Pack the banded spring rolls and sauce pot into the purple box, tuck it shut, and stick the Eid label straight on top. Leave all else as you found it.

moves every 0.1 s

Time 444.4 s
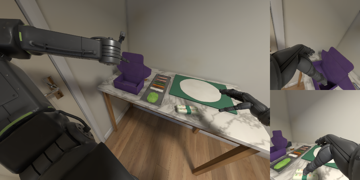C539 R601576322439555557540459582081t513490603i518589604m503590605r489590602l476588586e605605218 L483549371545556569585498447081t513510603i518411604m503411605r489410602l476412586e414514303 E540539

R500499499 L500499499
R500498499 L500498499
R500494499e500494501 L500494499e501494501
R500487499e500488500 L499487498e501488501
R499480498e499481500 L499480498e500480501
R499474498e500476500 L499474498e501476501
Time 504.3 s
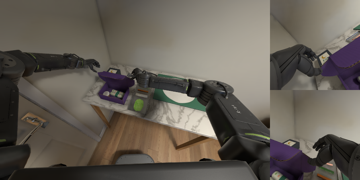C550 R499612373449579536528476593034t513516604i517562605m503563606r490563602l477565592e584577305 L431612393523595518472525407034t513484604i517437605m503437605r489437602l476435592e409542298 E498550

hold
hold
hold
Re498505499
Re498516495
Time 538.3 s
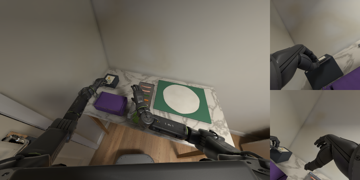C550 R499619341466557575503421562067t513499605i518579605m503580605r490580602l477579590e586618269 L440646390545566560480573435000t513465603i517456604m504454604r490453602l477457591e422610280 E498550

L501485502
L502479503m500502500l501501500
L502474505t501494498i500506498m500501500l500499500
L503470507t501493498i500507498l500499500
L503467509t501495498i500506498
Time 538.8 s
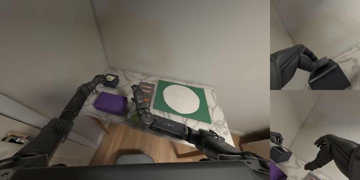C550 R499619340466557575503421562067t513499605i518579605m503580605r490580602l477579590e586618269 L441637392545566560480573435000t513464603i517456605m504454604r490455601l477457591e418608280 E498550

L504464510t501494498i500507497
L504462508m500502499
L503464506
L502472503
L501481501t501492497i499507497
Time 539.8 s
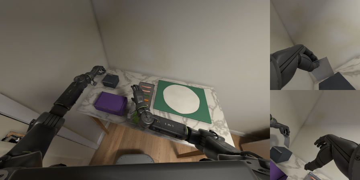C550 R499619340466557575503421562067t513499605i518579605m503580605r490580602l477579590e586618269 L442620396545566560480573435000t513465603i517457605m504454604r490455601l477457591e411601282 E498550

hold
hold
L501498499
hold
hold
L501499499
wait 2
R500500500498498500500t499505500i500493501m500495500r500495500l500494502 L503499492501500499500
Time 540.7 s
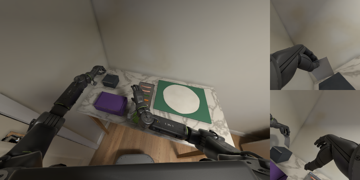C550 R499619340466557574502421562067t513499605i518579605m503580605r490580602l477579590e586618269 L442620396545566560480573435000t513465603i517457605m504454604r490455601l477457591e411601282 E498550

R498501501496496500500t499510500r500490500 L505499483
R496502504493492499500t500504500i500494500m500495500r500495500 L507499468503499498500
R493502506490488498500t500503500i500496500m500495500r500495500l499499499 L510499456504499497500
R492503508487485498500t500503500i500497500m500495500l499500499 L512499446505499495500t501492498i500508497m500503499
R491503509486484498500t500501500i499500500m500500501l499501499 L514500442505499495500t501491497i500509496
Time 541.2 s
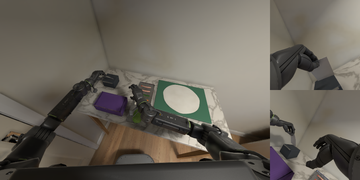C550 R496621343457567560491431571051t513507605i518570606m503571605r490571602l478569593e589614274 L446620380547561564484577438000t513465604i517457605m503454604r490455601l477457591e404606269 E498550

R491504509486483498500t500501500i500499500m500501500l499502499 L514500441505499495500t502489496i500510495m500504498
R491504509485483498500t500499500i500500499m500499500l499503498 L515500441505499495500
R491504509485483498500t500501500i500499500l499503498 L515500440505499495500t502488496i499510496
R491504510485483498500l499503498 L515500440505499494500
R489505510486483498500i500499500l499503498 L514501442505499494500
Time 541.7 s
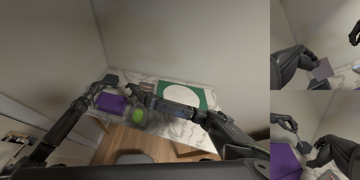C550 R491624347447579531469448580050t513508605i517570605m503571605r490570602l477569593e592603285 L452620354550553569492582443000t513464604i518457605m503455604r490455601l477457591e403615244 E498550

R486506511486485498500l499503498 L512503446505499495500e534525441
R481510513489488498500t500501500m500499500l499505498 L509507456505499496500t501488495i499512495m501505498e541524449
R475512515492492499500l499503498 L506512467505499497500e545521460
R476513513l499502498 L503514480504499498500e538516475
R480510510l499502499 L501512489503500498500
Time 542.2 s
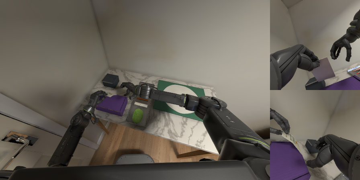C550 R483628352445583513457459581048t513509605i517569605m503570605r490570602l477570593e585593298 L455623339551546573497586448000t513465604i519458605m504455605r490455601l477457591e418624223 E498550

R488506505 L500507495502500499500t501490496i498509496
L500503497t501492497i498507496m499503498
hold
Lm500503499
Li500508497
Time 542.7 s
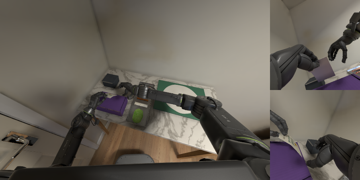C550 R480630353445583512457459581048t513509605i517569605m503570605r490570602l477572592e582594299 L455625338551544574497587450000t512465604i517457605m503455605r490455601l477457591e423626222 E498550

R500500499500499500500
hold
hold
L500500500
hold
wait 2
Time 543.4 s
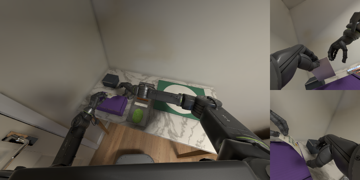C550 R479630353445583512456459580048t513509605i517569605m503570605r490570602l477572592e582593299 L455625338551544574497587450000t513465604i518457605m504455605r490455601l477457591e423626222 E498550

L501502499501500500500
L501505498502499500500
L501511498504499500500
R501499499 L501515497505498500500
L500518497505498500500
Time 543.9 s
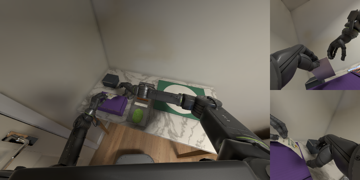C550 R479630353445583512456460580048t513509605i517569605m503570605r490570602l477572592e582593299 L455629338550541576498588453000t513465604i518457605m504455605r490455601l477457591e430628221 E498550

L500519496505498500500
L500518495504499500500e515504501
L499517495503500500500e507502501
L499513495502500500500e501500501
L499509496e500500501
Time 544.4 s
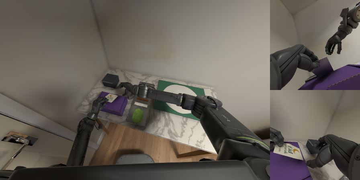C550 R480630353445583512456459580048t513509605i517569605m503570605r490570602l477572592e582593299 L454636337549536579499591459000t513465604i518457605m504455605r490455601l477457591e437630221 E498550

Le499500501
hold
L500500499
Lt502492497i498508496m500504498
hold
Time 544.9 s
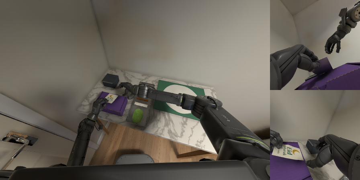C550 R480630353445583512456459580048t513509605i517569605m503570605r490570602l477572592e582593299 L454637336549536579499591459000t513465604i518457605m504455605r490455601l477457591e436630221 E498550

R499500499
R495501501 L501499498
R488502503e487500505 L501499497e496499499
R475505507e474502508 L501500496500499500500e496498497
R464509510e461504509 L501500495e496498496
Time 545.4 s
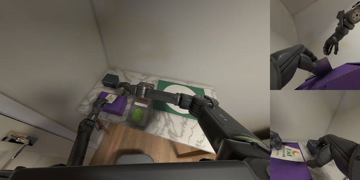C550 R475631355445583512456460580048t513509605i517569605m503570605r490570602l477572592e577594300 L454637336549536579499591459000t513466604i516457605m504456604r490455601l477457591e435629220 E498550

R457514511e453507507 L502500495501498499500e498499496
R457517510e451508504 L502499497
R465519506e458510500 L502499499
R476519503e468510496 L502500501e495500503
R488517500e481510495 L502500502
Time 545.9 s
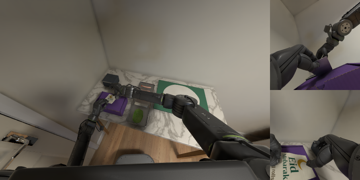C550 R459639359445583511456460580048t513509605i517569605m503570605r490570602l477572592e559597302 L455637335548535580501591459000t513466604i516457605m504456604r490455601l477457591e435629219 E498550

R496513499e489508494 L502500502
R500511498e494507495
R501508499e496505496 L502499501
R501506499e497503498
hold
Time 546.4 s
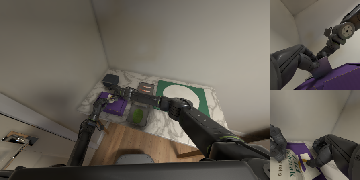C550 R458643359445583512456459580046t514510605i517569605m503570605r490570602l477572592e556599301 L455638336548535580501591459000t513466604i516457605m504456604r490455601l477457591e434629221 E498550

R500504500
Rt497497500
hold
Rt496496500
hold
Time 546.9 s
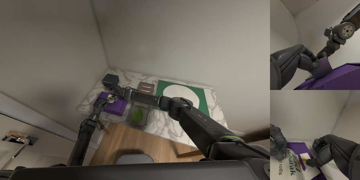C550 R458643359445583511456460580045t515511605i517569605m503570605r490570602l477572592e556599301 L455638336548535580501591459000t513466604i516457605m504456604r490455601l477457591e434629221 E498550

Rt495495500 Lt502493498i500506498m500502499
Lt501498499i500502499m500501499
Rt494495500 Lt500501500i500499500m500499500r500499500
Rt494494500 Lt500502500i500499500m500499500r500498500l500498500
Rt494494499 Lt500502500i500498500m500498500r500497500l500497500
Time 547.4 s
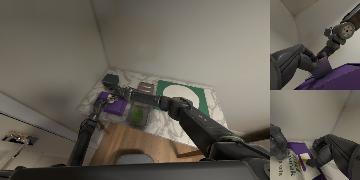C550 R458643359445583511456460580046t514511605i517569605m503570605r490570602l477572592e556599301 L456638336548535580501591459000t512467604i516456605m504455604r490454601l477456591e434629221 E498550

Lt500503500i500497500m500497500r500497500l500497500
Rt493493499 Lt500506500i500493500m500494500r500494500l500493500
Lt500514500i500488500m500489500r500491501l500490501
Lt500516500i501488501m500489501r500490501l499487501
Lt501515500r500492501l499490500
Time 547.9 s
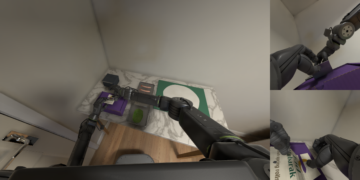C550 R458643359445583511456460580046t514510604i517569605m503570605r490570602l477572592e556599301 L456638336548535580501591459022t512479604i517445605m504444605r490445602l477445592e434629221 E498550

Rt493493500 Lt501510500l500494500
Lt502506500
Rt493493500 L501500499t502502500i500499500m500499500
Rt492493500 L500500496t502499500
Rt492492500 L499499492t502498501
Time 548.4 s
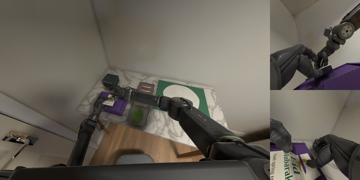C550 R458643359445583511456460580047t513510604i517569605m503570605r490570602l477572592e556599301 L455638336548535580501591459035t512488604i517441606m504441605r490440602l477439592e434629221 E498550

L498499489t501495501
L497498487t500494501
L496499486t499495500
Rt492491499 L496499486
L497499486
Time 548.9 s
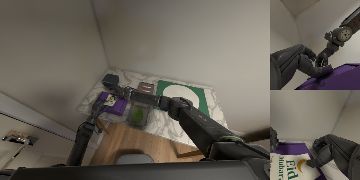C550 R458643360445583511456460580046t513510605i517569605m503570605r490570602l477572592e556599301 L454637331548535580500591459029t513482605i517441606m504440605r490440602l477439592e433628216 E498550

L498499488t500499500
Rt492490499
Rt491490499 L500499497500500500500
L500500499
hold
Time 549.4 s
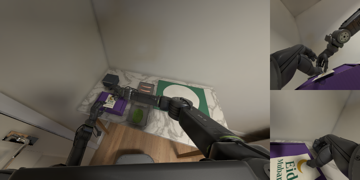C550 R458643360445583511456460580047t513510605i517569605m503570605r490570602l477572592e556599301 L453637328548536580501591459028t513481605i517441606m504440605r490440602l477439592e433627213 E498550

hold
Rt491490499
Rt491489499 Lt500502500i500498500m500498500r500498500l500498500
R501502499 L498498496t500508500i500492500m500492500r500492500l500492500
R501499498t491489498 L496497492t500512500i500488500m500488500r500488500l500491500
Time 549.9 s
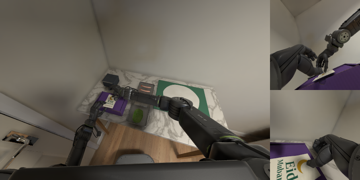C550 R458643359445583511456460580047t512510605i517569605m503570605r490570602l477572592e556599301 L453637327548536580501591459037t513485605i517436606m503436605r490435603l477434592e433626212 E498550

R500495495 L492495487l500493500
R500492491t493489498 L489493483m500495500l500496500
R497493483t496490498 L485491481l500497500
R495496478t502499500 L482489483
R495502478t506508501 L481489486
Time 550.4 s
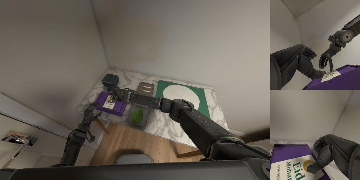C550 R456641354445583512456460580058t505499603i517569605m503570605r490570602l477572592e558601299 L447634320548536580500591459052t513493605i517428606m503428605r490428602l477427592e430623205 E498550

R496505484t507510502 L482490488
R498507490 L484491491
R500508495 L488492493l500499500
R501506497t501502500 L492494496
R501503498
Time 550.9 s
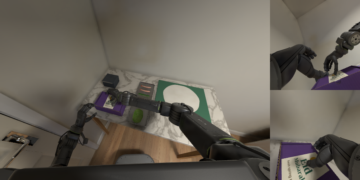C550 R455643350445583512456460580047t513510605i517569605m503570605r490570602l477572592e558604297 L440630317548536580500591459052t513493605i517428606m503428605r490428602l477426592e425620202 E498550

R500499498 L499499499l500501500
R499495497
R498492492t500498500
R497491486
R496495480e501506495 L501499498
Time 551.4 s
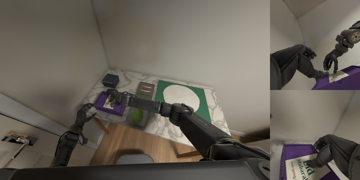C550 R454641347445583512456460580048t513509605i517569605m503570605r490570602l477572592e558605296 L440630316548536580501591459052t513493605i517428606m503428605r490428602l477427592e425620202 E498550

R495499478e500508493
R496504482e499508493
R497507488e498507494
R499508494
R500506497
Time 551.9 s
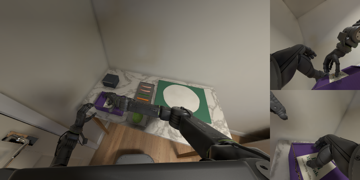C550 R452643341445583512456460580048t513509605i517569605m503570605r490570602l477572592e558608293 L440630317548536580501591459052t513493605i517428606m503428605r490428602l477427592e425620202 E498550

hold
R501499498
R502492498
R505483497
R517473493
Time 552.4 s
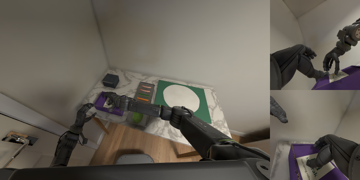C550 R454640340445583512456460580048t513509605i517569605m503570605r490570602l477572592e559608294 L440630317548536580501591459052t513493605i517428606m503428605r490428602l477427592e426620202 E498550

R530465487
R541461482e546486504
R545461479500500500500e549483502
R540466481
R531474485
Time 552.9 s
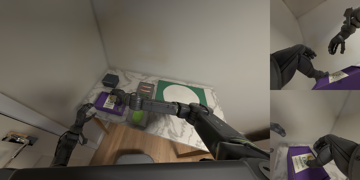C550 R470624333445583513457459580048t513509605i518569605m503570605r490570602l477572592e577602295 L440630317548536580501591459052t513493605i517428606m503428605r490428602l477427592e425620202 E498550

R519485490
R509493495
hold
hold
hold
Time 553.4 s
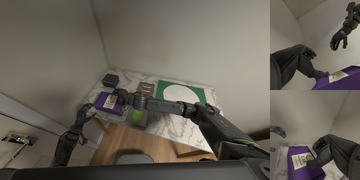C550 R473622332445583512456459580048t513509605i518569605m503570605r490570602l477572592e582600294 L440630317548536580501591459052t513493605i517428606m503428605r490428602l477427592e425620202 E498550

hold
hold
hold
hold
hold
